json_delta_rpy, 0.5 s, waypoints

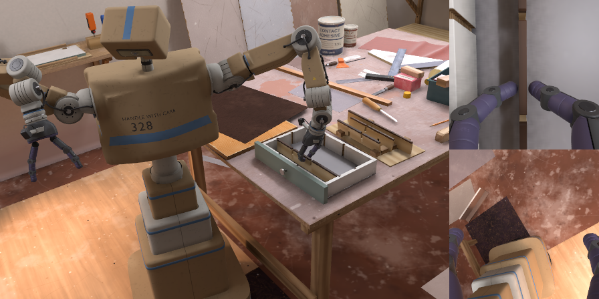R 305 -353 303, 42 10 -90, -31 -92 -25, 126, tips 0 -74 146, 0 74 147. L 198 502 58, -34 -6 -94, -29 96 4, 11, tips 0 13 145, 0 -14 147. Base. Camera 1491 -167 981, -83 22 -52, 31 95 -8

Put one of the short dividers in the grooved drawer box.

{"right": {"position": {"x": -0.1, "y": 0.7, "z": -0.8}, "rotation": {"roll": 0.0, "pitch": -0.1, "yaw": 0.0}}, "left": {"position": {"x": -3.2, "y": 6.3, "z": 35.0}, "rotation": {"roll": 0.2, "pitch": 0.2, "yaw": -0.7}, "grip": 0.13, "thumb": {"thumb_x": 0.0, "thumb_y": 3.7, "thumb_z": 0.5}, "index": {"index_x": 0.0, "index_y": -2.5, "index_z": -0.3}}, "base": {"forward": -0.8, "left": -0.1, "turn_left": 0.0}}
